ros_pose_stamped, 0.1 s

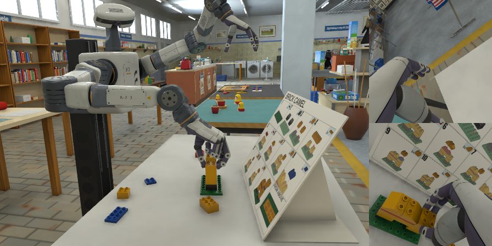R 579 -488 84, 1 1 -100, 99 10 1, 25, tips 14 25 124, 24 64 125, 5 66 124, -10 42 56, -22 41 51. L 627 -9 410, 0 0 -100, -100 0 0, 96, tips 15 12 123, 21 -106 124, 4 -106 125, -13 -107 122, -28 -104 102. Base. Camera 715 -1287 383, -25 94 -22, 97 25 -4
right_pose: {position: {x: 0.5792, y: -0.4883, z: 0.0843}, orientation: {x: -0.671, y: -0.742, z: -0.005, w: 0.001}}
right_gripper: {position: 0.0252}
right_thumb: {thumb_x: 0.0139, thumb_y: 0.0251, thumb_z: 0.1242}
right_index: {index_x: 0.0245, index_y: 0.0645, index_z: 0.1253}
right_middle: {middle_x: 0.0055, middle_y: 0.0660, middle_z: 0.1243}
right_ring: {ring_x: -0.0099, ring_y: 0.0424, ring_z: 0.0561}
right_little: {little_x: -0.0217, little_y: 0.0414, little_z: 0.0507}
left_pose: {position: {x: 0.6270, y: -0.0091, z: 0.4096}, orientation: {x: -0.707, y: 0.707, z: -0.001, w: 0.000}}
left_gripper: {position: 0.0960}
left_thumb: {thumb_x: 0.0151, thumb_y: 0.0120, thumb_z: 0.1231}
left_index: {index_x: 0.0211, index_y: -0.1057, index_z: 0.1242}
left_middle: {middle_x: 0.0040, middle_y: -0.1062, middle_z: 0.1253}
left_ring: {ring_x: -0.0125, ring_y: -0.1069, ring_z: 0.1215}
left_little: {little_x: -0.0281, little_y: -0.1044, little_z: 0.1022}
base: {forward: 0.0000, left: 0.0000, turn_left: 0.000}

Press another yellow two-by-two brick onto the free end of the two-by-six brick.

right_pose: {position: {x: 0.5790, y: -0.4884, z: 0.0758}, orientation: {x: -0.670, y: -0.743, z: -0.001, w: 0.006}}
right_gripper: {position: 0.0103}
right_thumb: {thumb_x: 0.0189, thumb_y: 0.0619, thumb_z: 0.1091}
right_index: {index_x: 0.0210, index_y: 0.0440, index_z: 0.1177}
right_middle: {middle_x: 0.0051, middle_y: 0.0505, middle_z: 0.1177}
right_ring: {ring_x: -0.0102, ring_y: 0.0418, ring_z: 0.0564}
right_little: {little_x: -0.0210, little_y: 0.0406, little_z: 0.0511}
left_pose: {position: {x: 0.6295, y: -0.0107, z: 0.4085}, orientation: {x: -0.707, y: 0.707, z: 0.000, w: 0.000}}
